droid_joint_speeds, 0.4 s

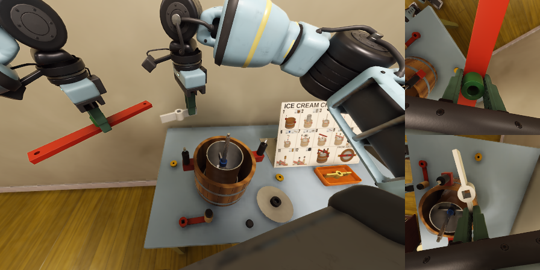R joints 134 22 -86 84 -77 102 -32, 535 -93 316, 0 -1 -100, 100 10 0, 5. L joints 132 29 -83 87 101 -103 0, 543 147 315, 0 0 -100, 86 52 0, 32. Torso joints 383. Base. Head -17 45. Camera 201 -24 548, 67 -21 -71, -30 -95 0

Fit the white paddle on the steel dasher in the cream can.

[0.00, -0.01, 0.00, -0.01, 0.00, 0.00, 0.00, 0.96, 0.00, 0.01, 0.00, 0.00, 0.00, 0.00, -0.01, 1.00, 0.000, -0.046, -0.005, -0.351, 0.00, 0.00]
